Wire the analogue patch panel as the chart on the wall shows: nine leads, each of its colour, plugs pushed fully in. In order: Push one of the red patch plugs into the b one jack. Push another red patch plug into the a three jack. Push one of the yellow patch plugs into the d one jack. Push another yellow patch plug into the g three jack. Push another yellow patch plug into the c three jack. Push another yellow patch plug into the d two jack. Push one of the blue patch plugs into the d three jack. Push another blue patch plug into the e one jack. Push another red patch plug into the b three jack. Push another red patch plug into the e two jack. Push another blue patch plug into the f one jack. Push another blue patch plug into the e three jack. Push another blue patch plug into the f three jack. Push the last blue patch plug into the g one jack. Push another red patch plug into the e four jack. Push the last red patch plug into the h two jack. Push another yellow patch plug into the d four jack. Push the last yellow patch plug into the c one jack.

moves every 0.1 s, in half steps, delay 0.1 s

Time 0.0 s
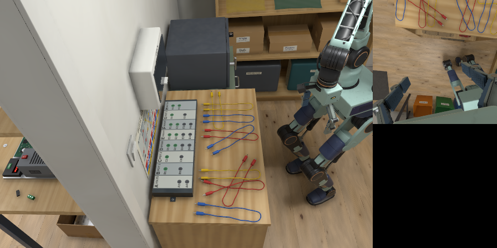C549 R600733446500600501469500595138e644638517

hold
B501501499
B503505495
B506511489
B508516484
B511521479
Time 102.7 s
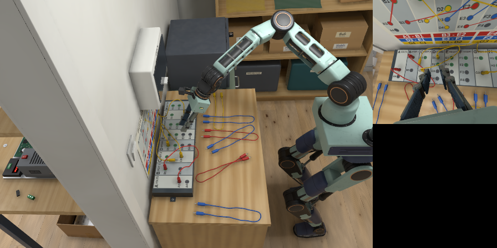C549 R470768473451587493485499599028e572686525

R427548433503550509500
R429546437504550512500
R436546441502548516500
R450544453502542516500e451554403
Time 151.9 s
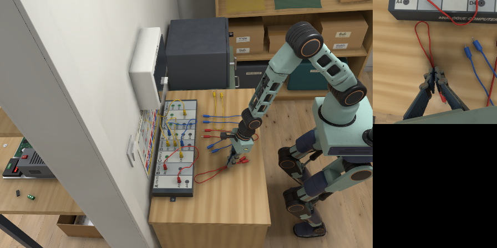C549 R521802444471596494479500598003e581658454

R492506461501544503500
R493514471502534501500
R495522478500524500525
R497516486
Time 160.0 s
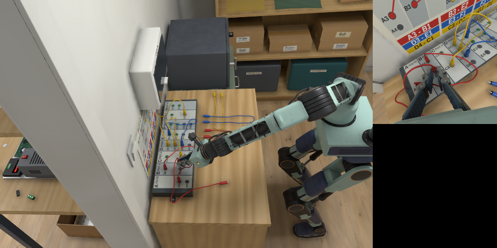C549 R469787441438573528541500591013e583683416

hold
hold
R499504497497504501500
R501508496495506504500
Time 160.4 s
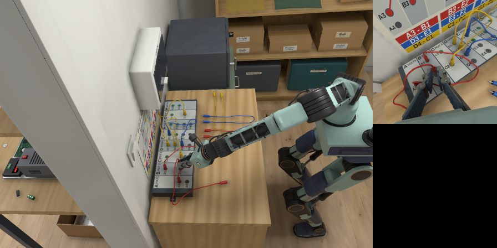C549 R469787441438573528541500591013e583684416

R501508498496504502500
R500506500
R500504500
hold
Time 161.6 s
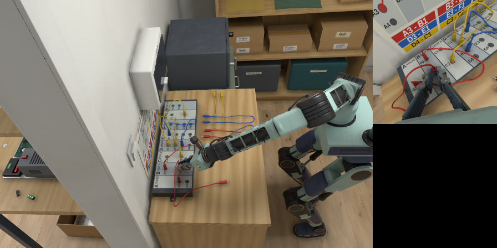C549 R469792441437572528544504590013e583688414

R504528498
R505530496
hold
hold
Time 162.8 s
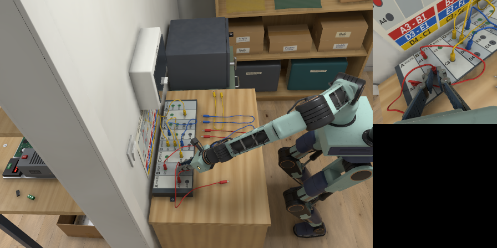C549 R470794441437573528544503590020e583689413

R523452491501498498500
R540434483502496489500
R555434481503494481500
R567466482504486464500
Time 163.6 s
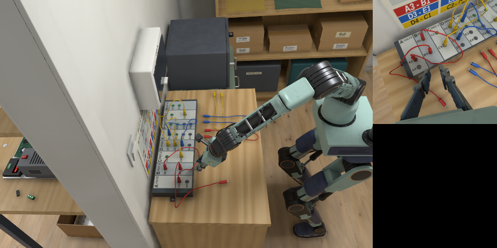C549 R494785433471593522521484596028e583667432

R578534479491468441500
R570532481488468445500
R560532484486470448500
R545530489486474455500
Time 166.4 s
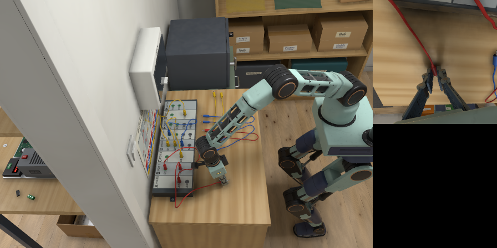C549 R514807430523597510462499592013e562683446

R509500527500444500500
R509500527500444500500
R510500525502444501500
R510500525502444501500
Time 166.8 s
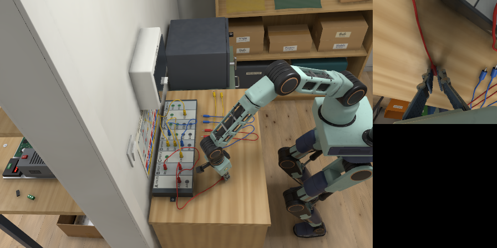C549 R516807436516597519427499568013e564679448

R510500525500444500500
R507500526500448500500
R506500523500452500500
R507500522500458500500
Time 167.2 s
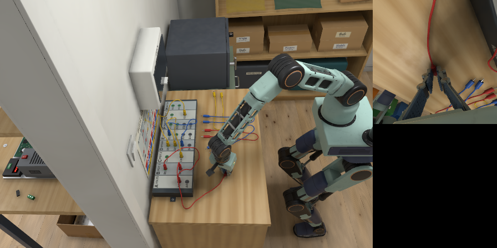C549 R517807441508597523406499535013e567674450

R506500516500466500500
R506500513500472500515
R503500507500484500500
hold
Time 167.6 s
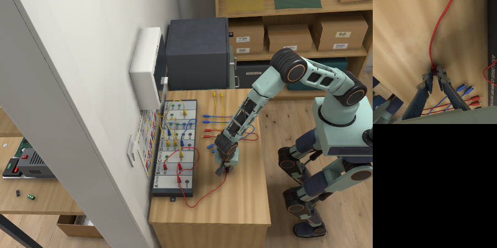C549 R518806444503597524401499515026e568672452

R500500500
R500496500
R500478500
R500460500503500499500
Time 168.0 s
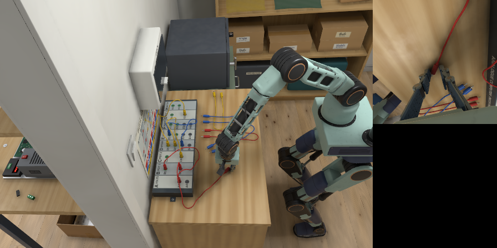C549 R518805444503597524401499515028e569671452

R499458494516500498500
R499468487531500496500
R499482483547500495500
R498494484555500493500
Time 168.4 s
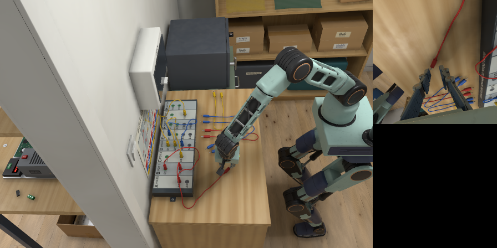C549 R518797442505590543401499515028e571674442

R498502484555500493500
R498506489550500492500
R500506493545500493500
R500510493538500496500
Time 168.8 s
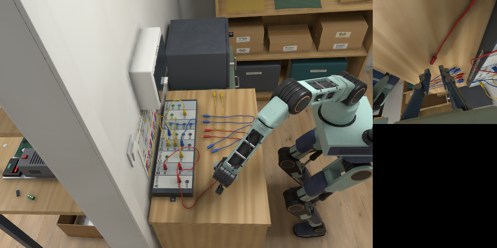C549 R518798439510568572401500515028e568694425

R501514496527500499500
R501518498517500499500
hold
R501504498503498499500
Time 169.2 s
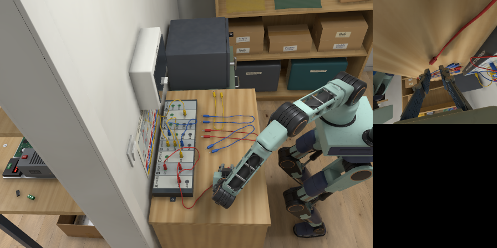C549 R518800439511557581401499515028e567706420

hold
hold
R500482500497504501500
R497464501496512502500
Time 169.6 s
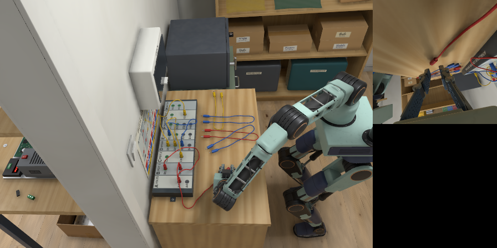C549 R518799439511557581401499515028e568705420

R494468501491530503500
R493486500487546506500
R493494503487554506500
R495496504488556504500
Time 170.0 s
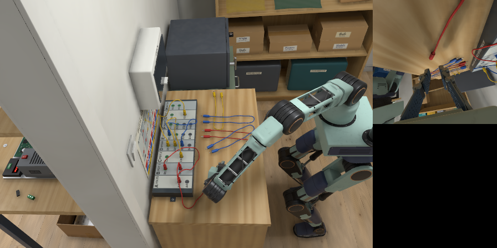C549 R517794439528563572408497539028e562707428

R495502504491550503500
R495510504494542501500
R499524502497526501500
R501536503497512501500
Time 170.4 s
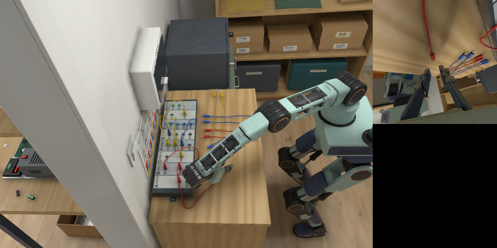C549 R516796439549568554427498569028e556716435

R500524500
R500508500
R500500500500500500500
hold
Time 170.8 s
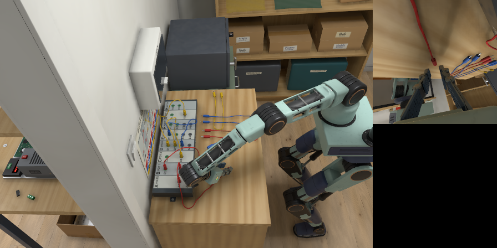C549 R516800439550569553428499570028e555719436

hold
R499516497
R499530497
R499530497501502498500
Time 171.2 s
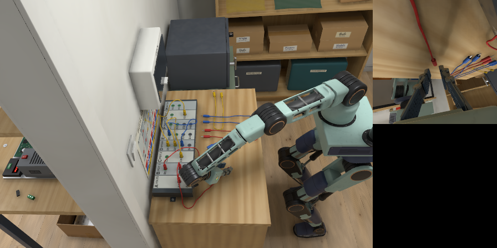C549 R516802439550569553428499570028e555722436

R500522500
R500516500
R500508500
hold
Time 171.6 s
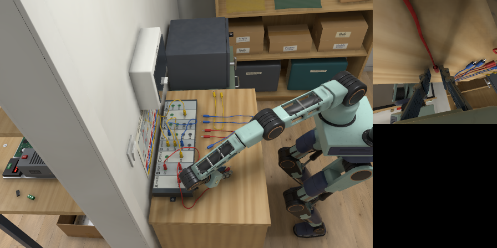C549 R516806439551568553429499570028e555727436

hold
R500500500500500500472
hold
hold
hold
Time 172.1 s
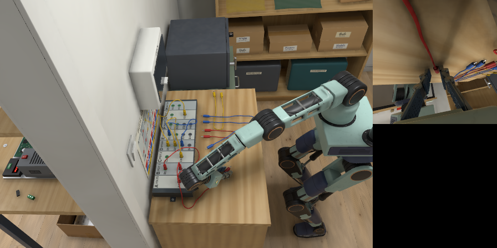C549 R516806439551568553429499570014e555727436

hold
hold
hold
hold
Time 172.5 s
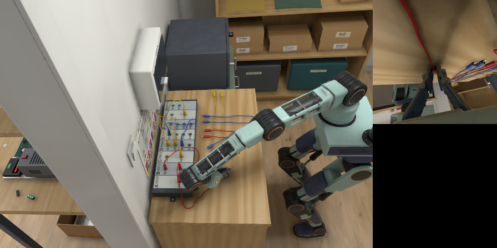C549 R516806439551568553429499570013e555727436

R500476500
R499448502501500503500
R491420506503504517500
R486406515506508530500
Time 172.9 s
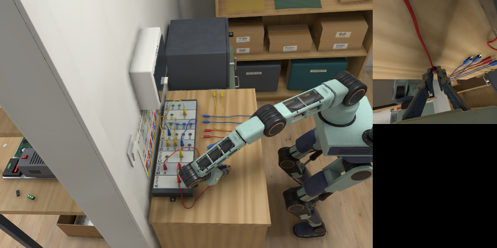C549 R515796439548570553430494571013e556714436

R477396524506510538500
R472392532507512540500
R465394535507514540500
R463398538504514541500
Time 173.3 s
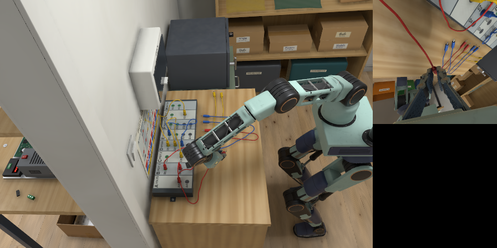C549 R509774446531579553442472576013e564686438

R458400542503514543500
R456404545502516544500
R451408549500518548500
R447416552496520550500e550436523
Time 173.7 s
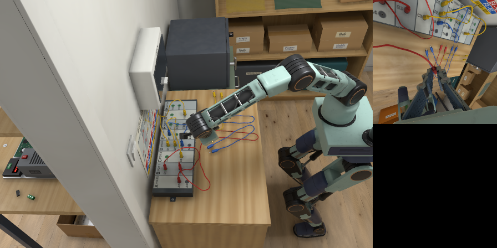C549 R498751457506586551468453582013e574669443

R443428558492522552500
R439444560490522556500
R437466564487522556500
R438486562483522556500
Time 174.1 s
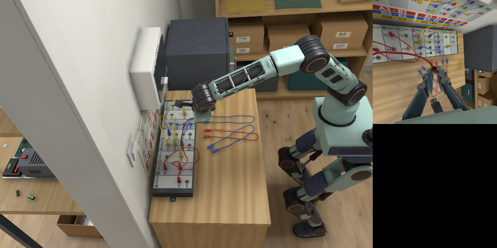C549 R485741471479587545502454589013e584658449

R438510562478522555500
R441530562474522555500
R444548557472520551500
R451558549472518546500
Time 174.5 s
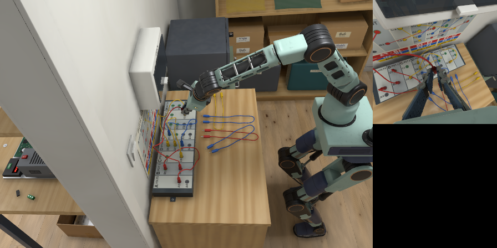C549 R474746482455582536528474593013e586654454

R461564541473516542500
R473560527475512534500
R486556517484508521500
R495548508493502507500
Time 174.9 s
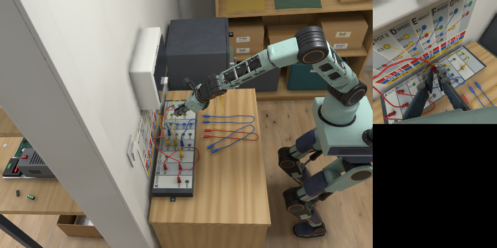C549 R468759489439574528540498591013e582657454

R499532502
R500512500500500500500
hold
hold
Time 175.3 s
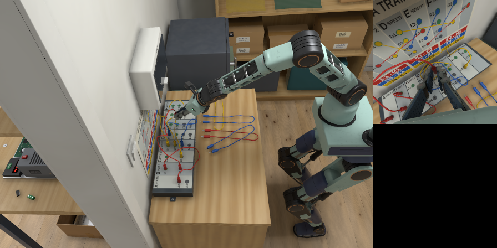C549 R468763489439574528541499591013e580659453

R500500500
hold
hold
hold
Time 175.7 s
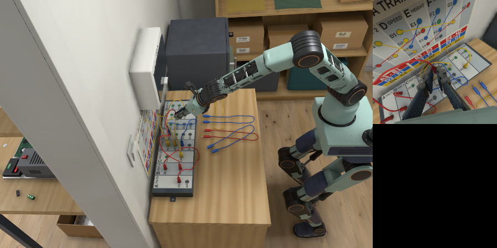C549 R468763489439574528540499591013e580659453

hold
R494504506
R490510512497502501500
R492526509
R498540503
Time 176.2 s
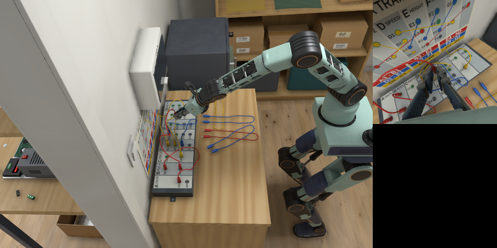C549 R466765491439574527541500591013e578661455

R500552500
R500556500
R500556500
R501558498
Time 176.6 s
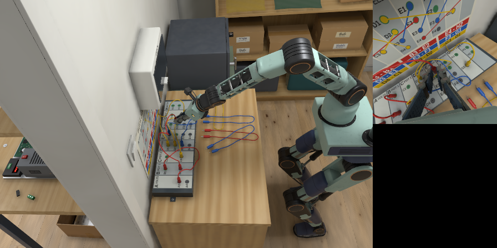C549 R466777491439574527541500591013e572667451

R500560500
R500560500
R500544500
R498522499
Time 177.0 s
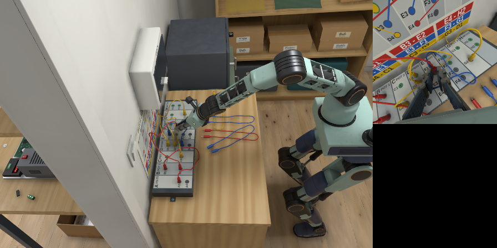C549 R466789491439574527541500591013e567675448

R487506501
R475502505
R467502510
R466500511
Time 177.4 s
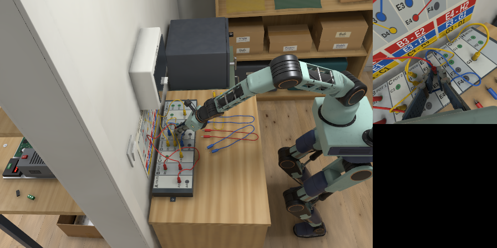C549 R462790492439574528541500591013e564678450

R478498507
R496498502
R517496492
R533496483
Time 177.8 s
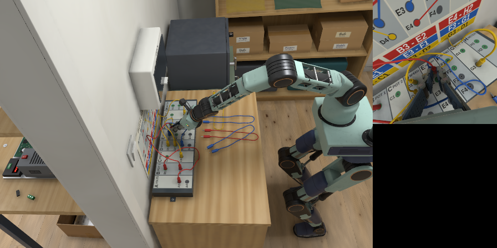C549 R460790493439574527541501591013e564678451

R526498486
hold
hold
hold
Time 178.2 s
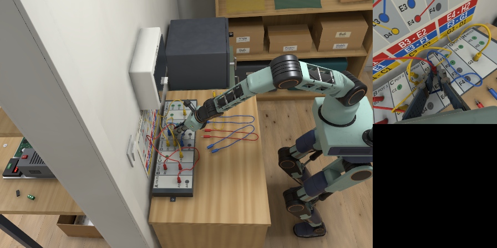C549 R464790491439574527541501591013e566676449

R500504500
R501510498
R503514499
R503516499
